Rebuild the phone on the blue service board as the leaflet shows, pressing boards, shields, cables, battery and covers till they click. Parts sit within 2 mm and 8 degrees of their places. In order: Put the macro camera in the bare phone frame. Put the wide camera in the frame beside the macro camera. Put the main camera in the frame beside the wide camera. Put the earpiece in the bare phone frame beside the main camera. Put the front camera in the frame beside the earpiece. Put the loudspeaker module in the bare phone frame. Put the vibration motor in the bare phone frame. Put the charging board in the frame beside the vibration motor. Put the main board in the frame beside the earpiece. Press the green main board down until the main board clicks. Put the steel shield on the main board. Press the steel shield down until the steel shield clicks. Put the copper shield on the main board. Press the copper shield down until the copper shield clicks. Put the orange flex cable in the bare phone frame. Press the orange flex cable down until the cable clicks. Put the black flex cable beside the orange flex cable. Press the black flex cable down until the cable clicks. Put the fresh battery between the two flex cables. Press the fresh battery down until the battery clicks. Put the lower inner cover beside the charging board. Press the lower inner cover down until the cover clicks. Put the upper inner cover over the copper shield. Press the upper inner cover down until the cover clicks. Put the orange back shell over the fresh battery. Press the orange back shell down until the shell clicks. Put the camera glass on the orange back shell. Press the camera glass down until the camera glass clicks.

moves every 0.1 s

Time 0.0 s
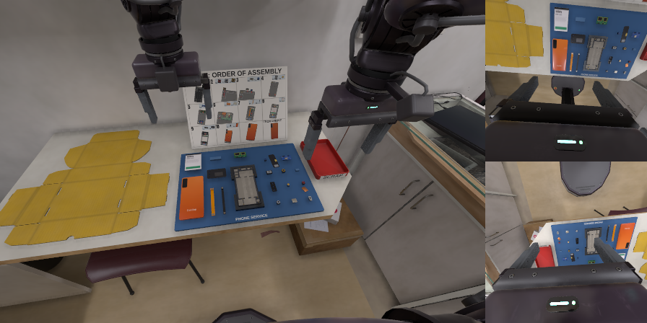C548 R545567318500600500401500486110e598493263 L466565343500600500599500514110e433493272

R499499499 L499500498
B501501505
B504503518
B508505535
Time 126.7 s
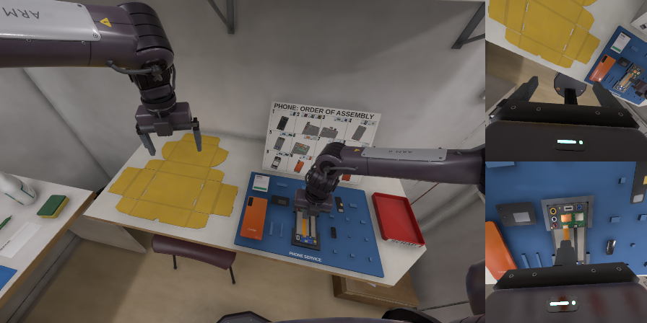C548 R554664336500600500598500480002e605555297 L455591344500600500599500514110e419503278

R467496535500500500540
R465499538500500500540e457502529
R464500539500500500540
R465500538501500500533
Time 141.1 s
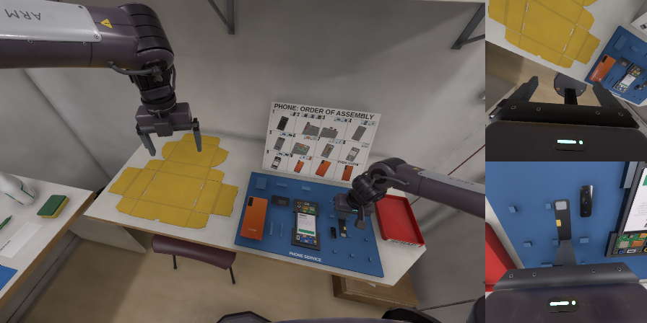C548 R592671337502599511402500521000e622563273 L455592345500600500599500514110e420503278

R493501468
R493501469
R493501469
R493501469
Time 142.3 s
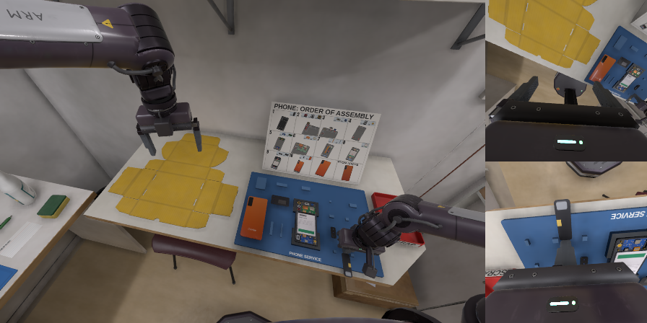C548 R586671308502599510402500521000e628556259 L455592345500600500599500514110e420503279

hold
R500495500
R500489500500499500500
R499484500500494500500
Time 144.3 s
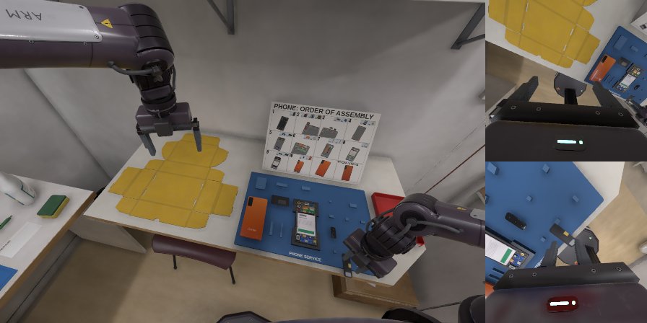C548 R583663294498600499562500421033e629551253 L455592345500600500599500514110e419503279

R498500491501457499500
R498502491501459499500
R497505492501463499500
R498509493501473499500
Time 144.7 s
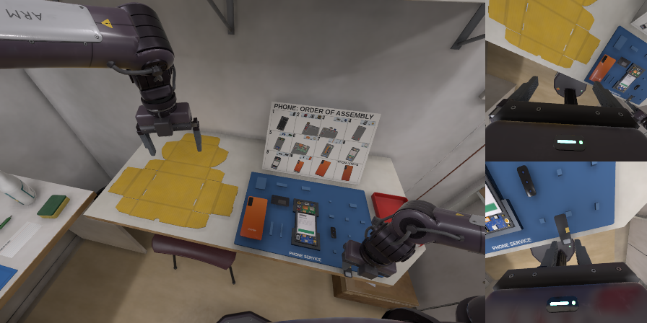C548 R582665291500600499595500469033e629551253 L455592345500600500599500514110e420503279

R499512496501483500500
R500508498501492500500
hold
R499499499500500500500
hold
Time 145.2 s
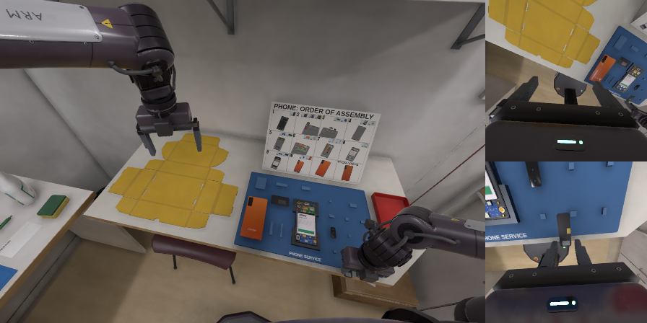C548 R582668291500600500598500479033e629552254 L455592345500600500599500514110e419503279

R499499499
hold
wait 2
R499505499
R499510499
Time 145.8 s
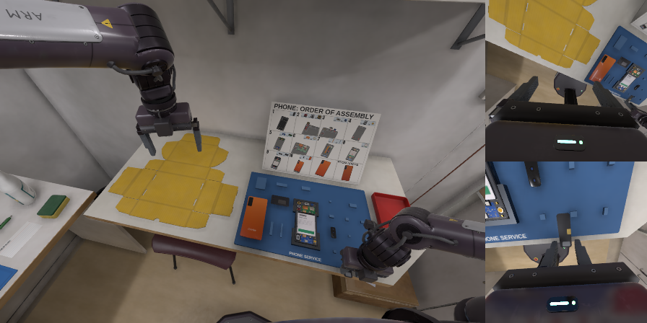C548 R582670291500600500598500479033e629553254 L455592345500600500599500514110e420503279

R499508499
R500504499
hold
R499500499
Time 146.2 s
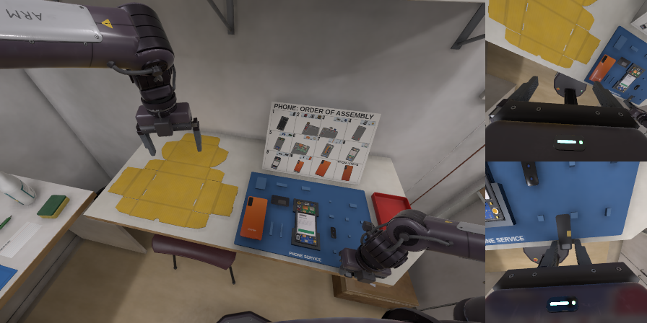C548 R582672291500600500598500479033e628554255 L455592345500600500599500514110e419503279

R499499499500499500489
R499499499
hold
hold
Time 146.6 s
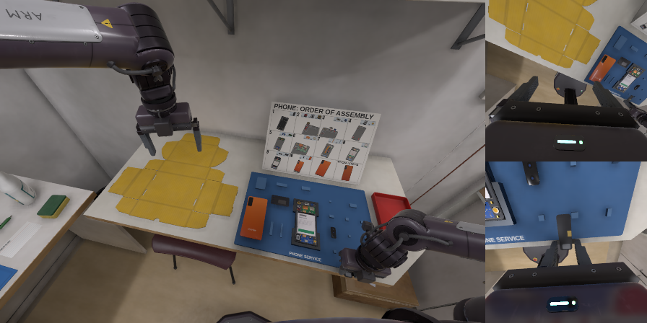C548 R582672291500600500598500480032e628554255 L455592345500600500599500514110e419503279

hold
hold
R499498499
R499492499
R499487499
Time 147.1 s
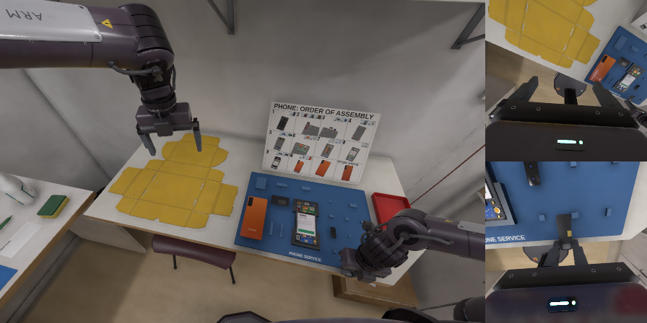C548 R582671291500600500598500480024e629554255 L455592345500600500599500514110e419503279

R500490498
hold
R499499499
hold
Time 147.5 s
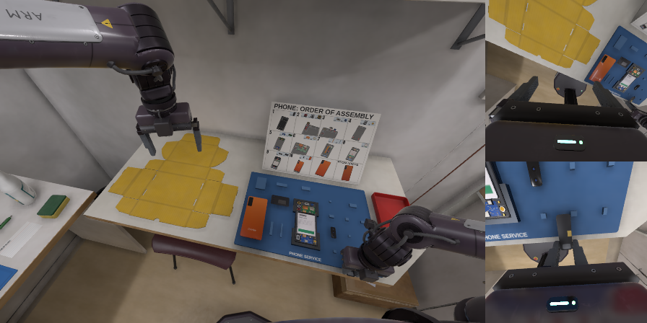C548 R582668291500600500598500480024e629552254 L455592345500600500599500514110e420503279

hold
hold
R495492502500506500500
R491486506500512500500
R484487512500521500500
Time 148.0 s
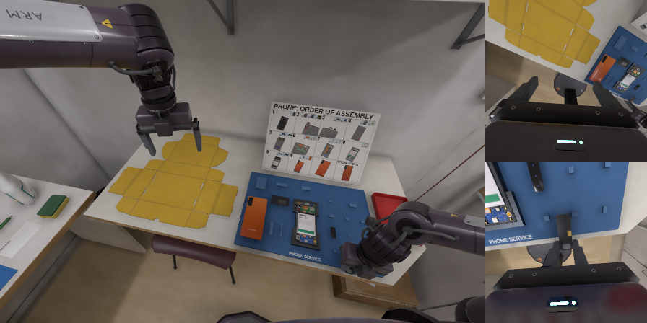C548 R581666292500600500597500474024e629553254 L455592345500600500599500514110e419503279

R477491516500529500500
R473495519500534500500
R472498521500537499500
R472499521500538499500
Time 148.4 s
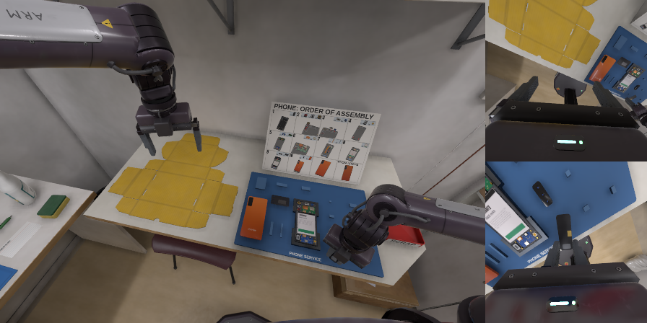C548 R569663301500600500570500429024e625561264 L455592345500600500599500514110e420503279

R471499521500538500500
R471500521500539500500
R471500521500539500500e480519530
R472501520500536500500
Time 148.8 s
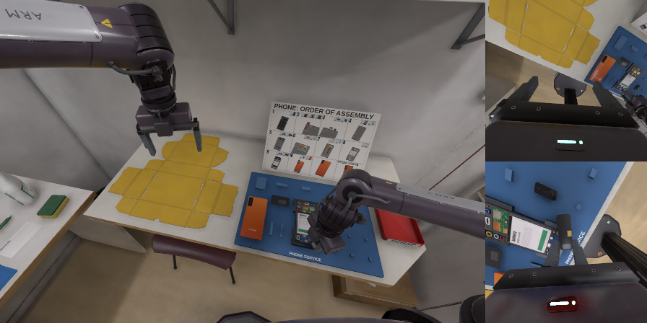C548 R557663310500600500519500402024e618571276 L455592345500600500599500514110e420503278

R476504518500532499500e479513526
R482508512500524499500e484507520
R489509507501516500500
R495506503501508500500
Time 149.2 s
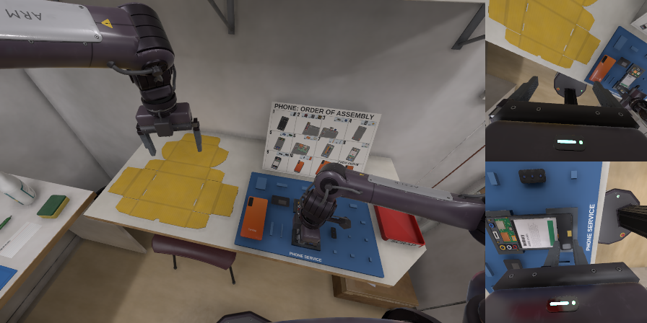C548 R549666316500600500481500402024e611575284 L456592344500600500599500514110e420503278

hold
hold
hold
R499499499
hold
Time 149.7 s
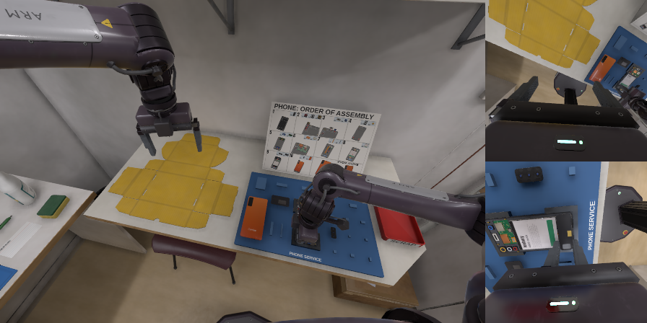C548 R548667317500600500479500402024e611575285 L456592345500600500599500514110e420503278

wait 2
R499500498
R499501499500501500500
R499501499
R499501499500500500505
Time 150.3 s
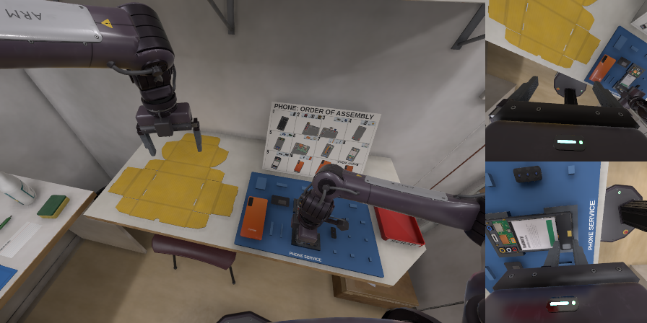C548 R548668317500600500479500402024e611576285 L456592345500600500599500514110e420503278

hold
hold
hold
hold
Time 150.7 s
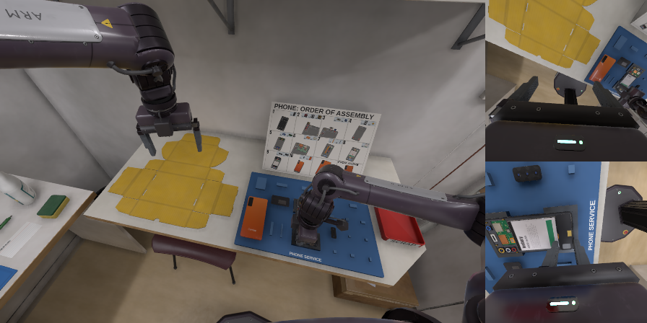C548 R548668317500600500479500402029e611576285 L456592345500600500599500514110e420503278

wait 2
R500497499
R501495499500500500471
R505496498
R510498496
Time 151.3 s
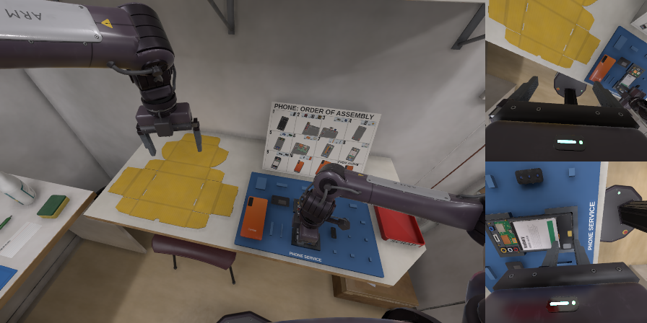C548 R550667317500600500479500402029e612575284 L456592344500600500599500514110e420503278

R512499495
R511500496
R506501498
R502502499
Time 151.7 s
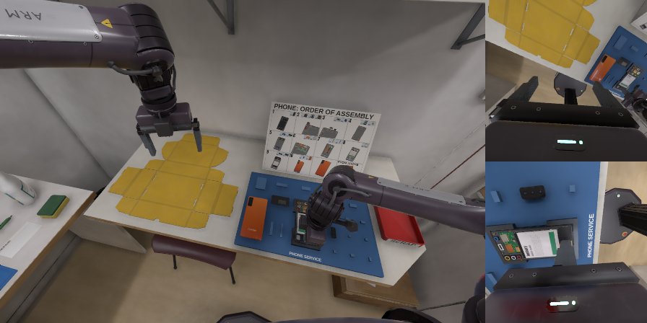C548 R554667316500600500479500402000e614573281 L456592345500600500599500514110e419503278

R499505499
R499507498
R499511498
R499516498
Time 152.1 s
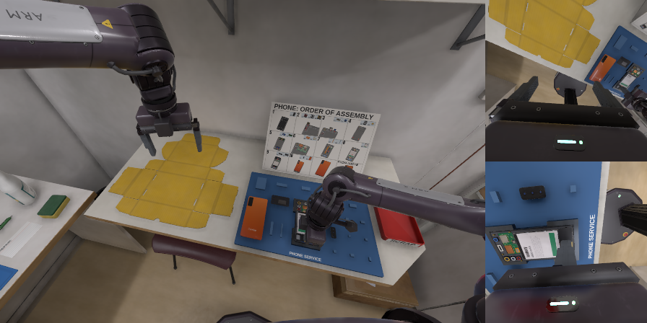C548 R554668317500600501479501402000e614574282 L456592345500600500599500514110e420503279

R499516498
hold
hold
hold
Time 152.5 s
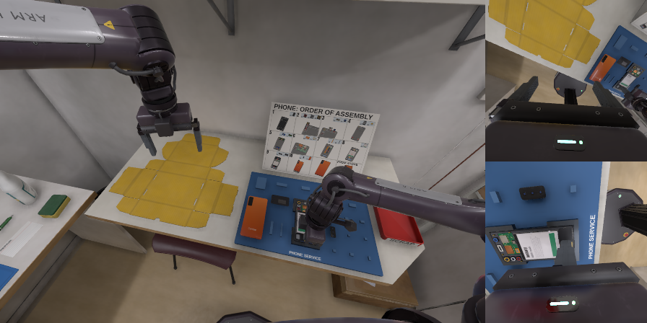C547 R555668317500600501479501402000e614574283 L456592346500600500599500514110e420503280

R499503498
R499492499
R497487503500495501500
R495488507500488500540
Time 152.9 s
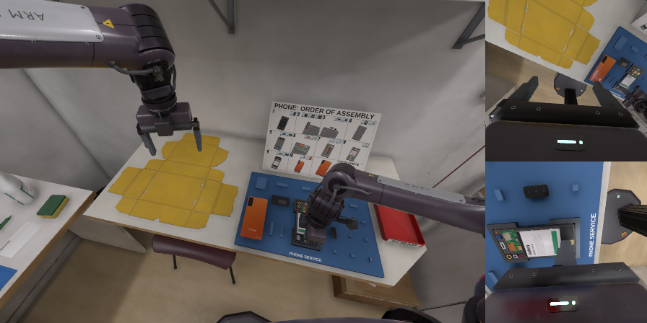C548 R554665316500600500482500402000e614573281 L456592345500600499599500514110e420503278

R491492514501479500540
R487495523501471500540e485499520
R485498529500466500540e480494527
R485499533500463500540e478495527
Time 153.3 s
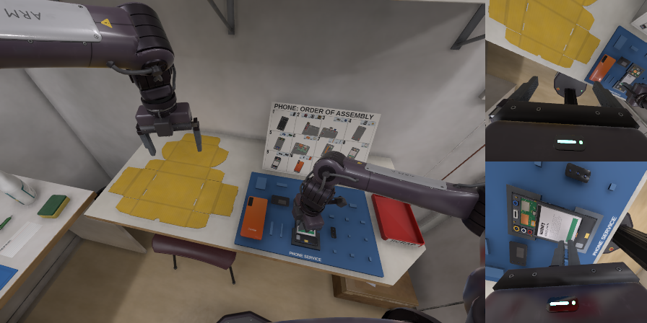C548 R549664327500600500523500403013e608572290 L456592345500600500599500514110e420503279

R486499533500462500540e477498524
R486499531500461500540e475499523
R485498531501461500537
R485499531501462500500
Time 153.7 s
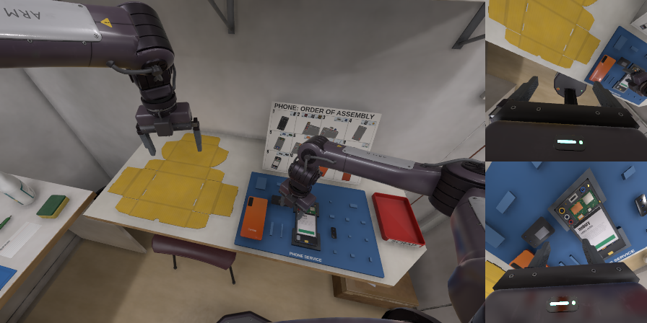C548 R544663339500600499568500427064e598571298 L456592344500600500599500514110e420503278

R486501529501464500500
R487504526501468500500
R491508519500476500500
R494510512500485500500
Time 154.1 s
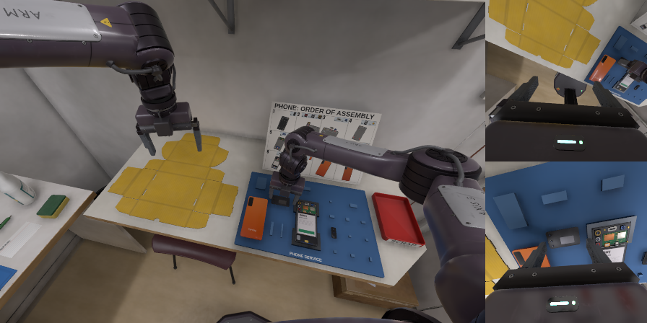C548 R538666353500600499596500473079e588570305 L456592344500600500599500514110e420503278

R497507505501492500500
hold
hold
hold
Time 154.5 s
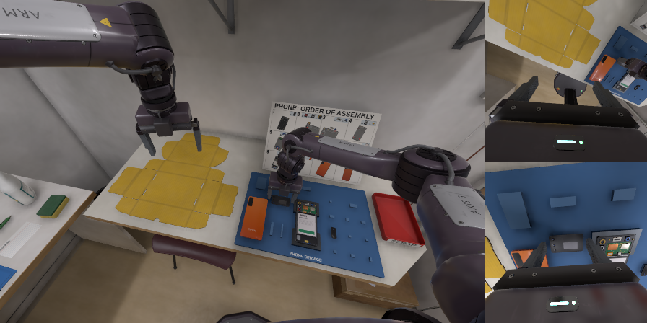C548 R537667355500600500598500480079e586571306 L456592344500600500599500514110e420503278

hold
hold
hold
hold
R500503499
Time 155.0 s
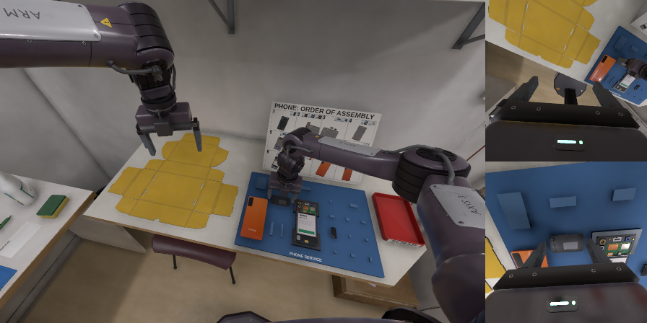C548 R537668355500600500598500480079e586571306 L456592344500600500599500514110e420503278

R500506500500501500500
R500505500
R500503499
hold
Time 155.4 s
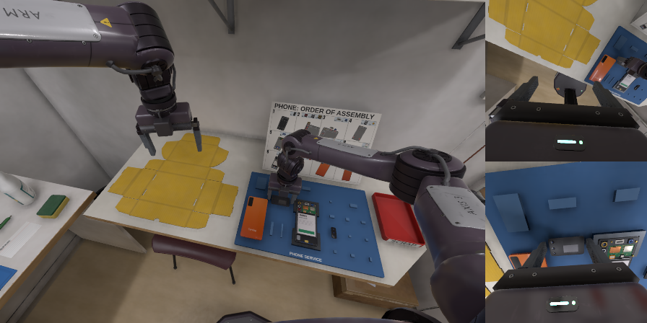C548 R537670355500600500598500479079e585572306 L456592344500600500599500514110e420503278

hold
R500499499500500500489
hold
hold
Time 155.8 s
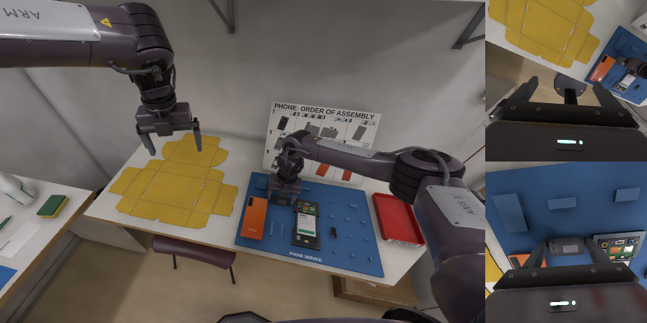C548 R537670355500600500598500479079e585572306 L456592344500600500599500514110e420503278

hold
hold
hold
hold
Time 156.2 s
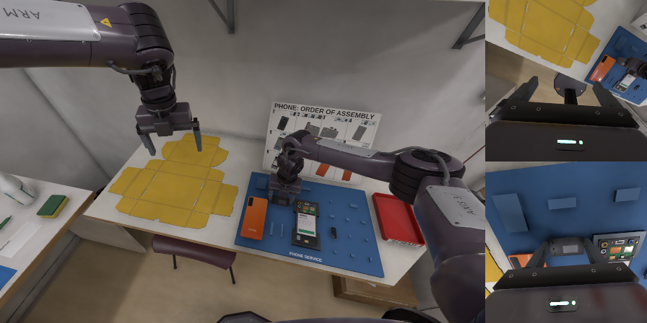C548 R537670355499600500598500479070e585572306 L456592344500600500599500514110e420503278

R500495498
R501490498
R506486497
R513484494
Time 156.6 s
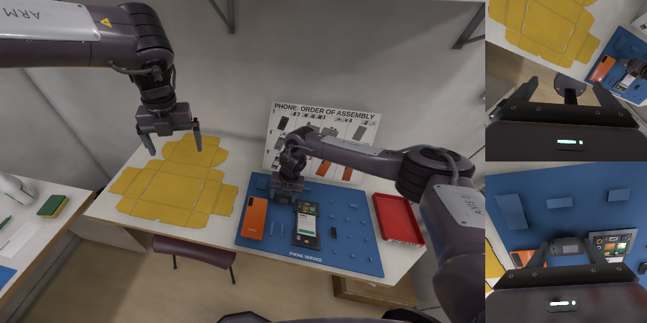C548 R539666354500600500598500479070e587570306 L456592344500600500599500514110e420503278

R524487490
R535492486
R539498485
R537503486
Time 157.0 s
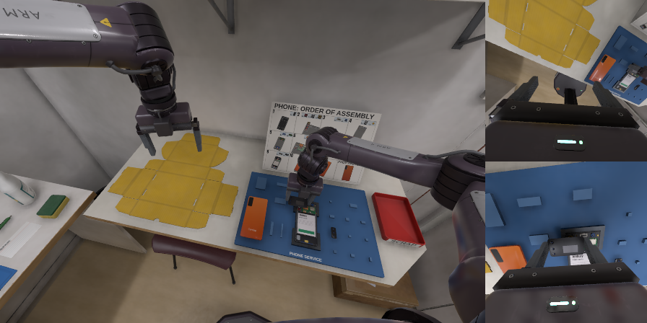C548 R554663349499600500598501479070e599567299 L456592344500600500599500514110e419503278

R528508489
R517510493
R507507496500500499500
hold
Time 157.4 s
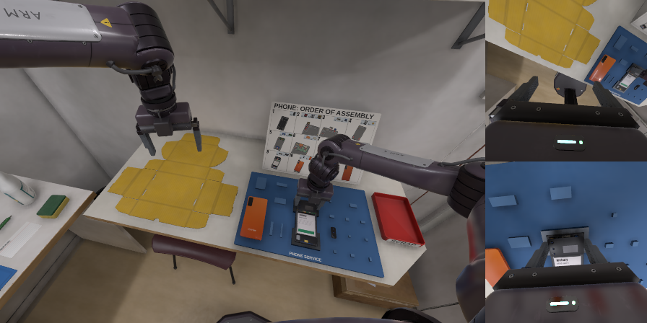C548 R561667347500600500598500479070e604568295 L455592344500600500599500514110e419503278

hold
hold
hold
hold
hold
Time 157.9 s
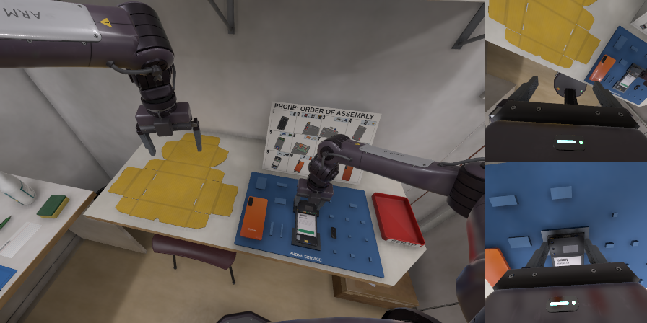C548 R561667347500600500598500479070e604568295 L456592344500600500599500514110e420503278

hold
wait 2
R500500499
hold
R499501499500501500500
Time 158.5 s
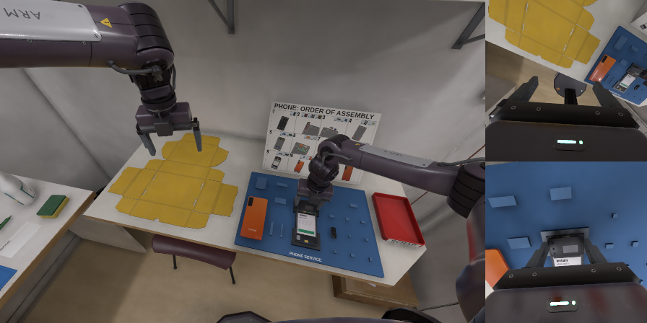C548 R561667347500600500598500479070e604568295 L456592344500600500599500514110e420503278

R499501499500501500505
R499500499
hold
hold
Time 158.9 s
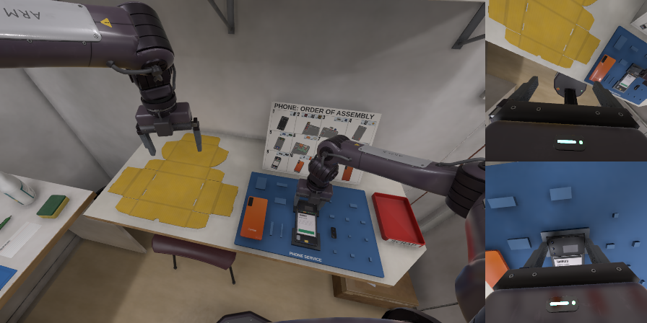C548 R561668347500600500598500478075e604568295 L456592344500600500599500514110e420503278

hold
R500496499e498496503
R500494499501500500465
R499495499
